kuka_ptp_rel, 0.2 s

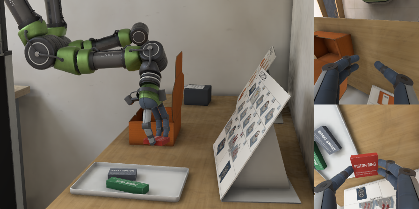R joints 0 22 73 -42 -92 -78, 627 -301 975, 18 -5 -98, 19 98 -2, 53, tips 0 -38 145, 12 33 147, -12 33 147. L joints 5 -4 111 -17 -90 -92, 497 239 999, 27 -36 -89, 5 93 -36, 35, tips 0 27 145, 12 -25 147, -12 -26 147. Torso joints 795. Base. Camera 904 -1537 1367, -21 95 -23, 98 22 -1

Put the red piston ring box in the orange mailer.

R: PTP_REL {A1 -6.14, A2 -2.00, A3 4.84, A4 -0.75, A5 -5.11, A6 0.35}
R: GRIP(38.4)
L: GRIP(34.5)
